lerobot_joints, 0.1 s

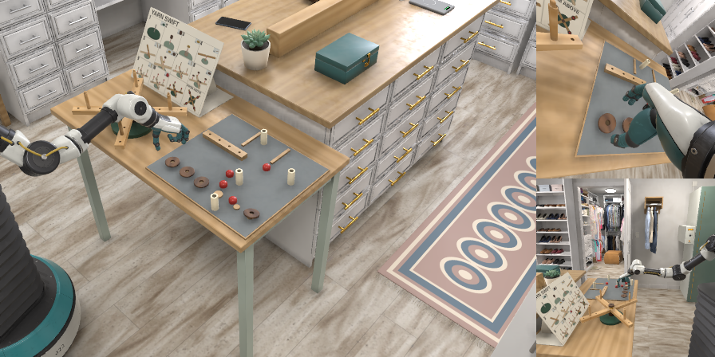R joints 18 40 78 21 -65 29, 502 -558 904, 0 0 -100, 83 -55 0, 72, tips 15 3 124, 24 91 125, 6 90 125, -10 40 66, -22 39 59. Torso joints 407. Base. Camera -625 -1480 2088, 65 32 -69, 46 -89 2
{"j1.pos": 17.9, "j2.pos": 39.6, "j3.pos": 78.2, "j4.pos": 20.9, "j5.pos": -64.8, "j6.pos": 28.8, "grip.pos": 75, "thumb_x.pos": 15.2, "thumb_y.pos": 2.9, "thumb_z.pos": 124.2, "index_x.pos": 23.9, "index_y.pos": 90.6, "index_z.pos": 125.5, "middle_x.pos": 6.4, "middle_y.pos": 90.1, "middle_z.pos": 125.5, "ring_x.pos": -10.2, "ring_y.pos": 40.0, "ring_z.pos": 66.2, "little_x.pos": -21.6, "little_y.pos": 38.9, "little_z.pos": 59.2, "t1.pos": 406.8, "forward.pos": 0.0, "left.pos": 0.0, "turn_left.pos": 0.0}

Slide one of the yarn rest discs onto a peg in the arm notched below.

{"j1.pos": 18.1, "j2.pos": 37.8, "j3.pos": 75.3, "j4.pos": 18.9, "j5.pos": -62.4, "j6.pos": 28.2, "grip.pos": 75, "thumb_x.pos": 15.3, "thumb_y.pos": 3.0, "thumb_z.pos": 124.3, "index_x.pos": 23.8, "index_y.pos": 90.7, "index_z.pos": 125.5, "middle_x.pos": 6.3, "middle_y.pos": 90.8, "middle_z.pos": 125.2, "ring_x.pos": -10.2, "ring_y.pos": 39.9, "ring_z.pos": 66.2, "little_x.pos": -21.1, "little_y.pos": 39.1, "little_z.pos": 59.1, "t1.pos": 406.8, "forward.pos": 0.0, "left.pos": 0.1, "turn_left.pos": 0.0}
